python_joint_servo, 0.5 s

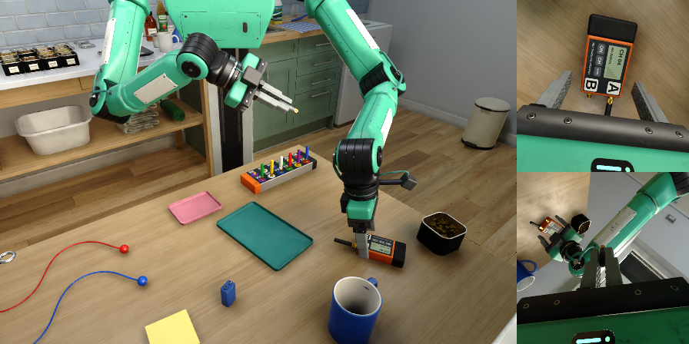R joints 41 7 -48 101 -112 66 -162, 520 173 1090, 0 87 -49, -69 35 63, 8. L joints 40 33 -46 74 -146 88 92, 668 363 831, 10 23 -97, 92 -39 0, 85. Torso joints 756. Camera 1234 121 1372, -84 0 -54, -1 100 1
right.servo_j([0.707, 0.127, -0.837, 1.765, -1.959, 1.153, -2.835])
right.gripper.move(0.008)
left.servo_j([0.701, 0.578, -0.799, 1.284, -2.542, 1.538, 1.610])
left.gripper.move(0.085)
torso.move(0.756)

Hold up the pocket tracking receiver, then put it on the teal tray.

right.gripper.move(0.000)
left.servo_j([0.695, 0.568, -0.805, 1.250, -2.549, 1.504, 1.602])
